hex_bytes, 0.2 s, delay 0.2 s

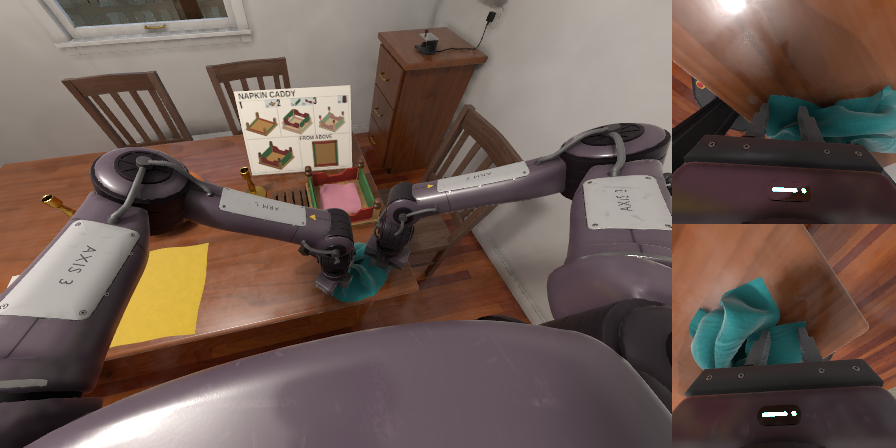R 138 649 278, 0 100 0, 89 0 -45, 40. L -4 649 219, 0 100 0, 57 0 82, 40. Base. Head -12 56. Camera 666, 0 83 56, 100 0 0

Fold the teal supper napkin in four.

7FF7FC808800800800A397FF7F681A800800800A1C800800800800800
